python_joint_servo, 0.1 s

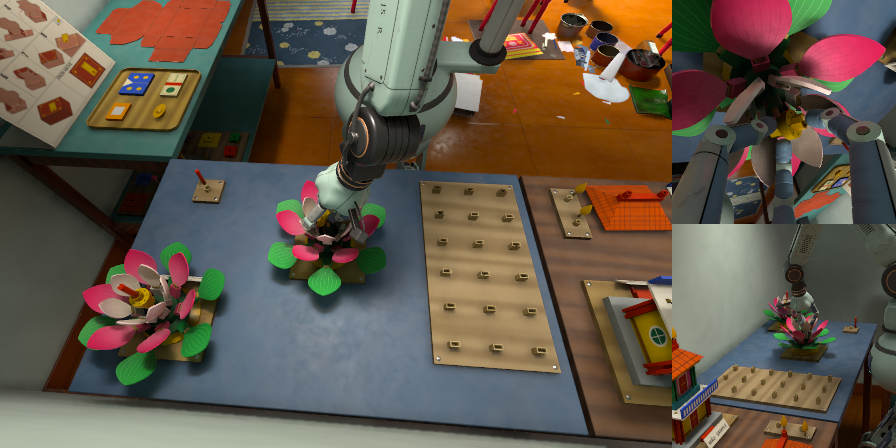R joints 9 24 124 -38 33 125, 354 -154 122, -10 -35 -93, -16 -92 36, 29, tips 0 -17 147, 29 17 147, -15 8 146. Torso joints 280. Base. Camera 687 -99 652, -50 -5 -86, -7 100 -1
arm.servo_j([0.165, 0.418, 2.157, -0.671, 0.581, 2.174])
arm.gripper.move(0.029)
arm.move_thumb(0.000, -0.017, 0.147)
arm.move_index(0.029, 0.017, 0.147)
arm.move_middle(-0.015, 0.008, 0.146)
torso.move(0.280)
base.move(0.000, 0.000, 0.000)

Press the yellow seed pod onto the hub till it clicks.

arm.servo_j([0.169, 0.427, 2.153, -0.677, 0.575, 2.176])
arm.gripper.move(0.030)
